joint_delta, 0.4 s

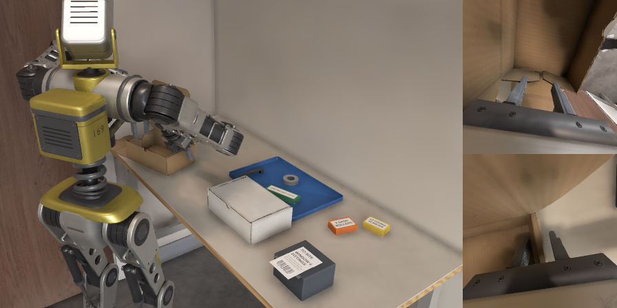R joints 49 22 -80 103 23 -94 91, 440 -73 42, 45 -16 -88, -28 -96 3, 37. L joints 94 30 -120 88 94 -62 -51, 475 152 82, 1 0 -100, -95 31 -1, 48. Torso joints 461. Base. Camera -962 -825 865, 82 33 -46, 38 -93 1

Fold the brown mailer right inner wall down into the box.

R485494475509433508535485 L490496496493500504498501
